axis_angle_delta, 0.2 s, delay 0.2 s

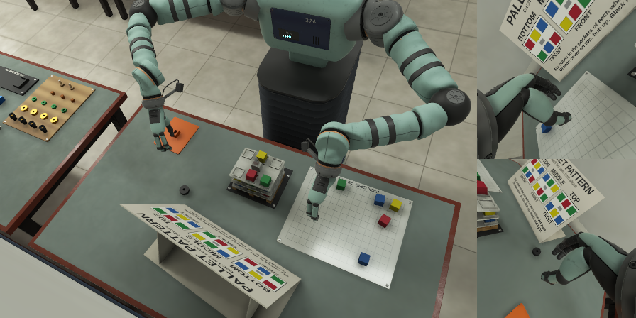R 560 -249 149, -5 14 -99, 94 33 0, 38, tips 12 13 105, 18 64 105, 3 64 105. L 578 230 110, 0 10 -99, -100 0 0, 38, tips 13 -14 104, 18 -65 106, 4 -65 105. Base. Camera 1018 315 1008, -46 -32 -83, -44 89 -11

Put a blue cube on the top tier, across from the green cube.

right position: 0.0 0.0 0.0; rotation: -0.86 0.51 -0.08 0.1; gripper: 3.9; thumb: 0.0 0.0 0.0; index: 0.0 0.0 0.0
left position: 2.9 8.9 -2.3; rotation: -0.99 -0.03 0.13 3.3; thumb: 0.0 0.0 0.0; index: 0.0 0.0 0.0; middle: 0.0 0.0 0.0
base: 0.0 0.0 0.0
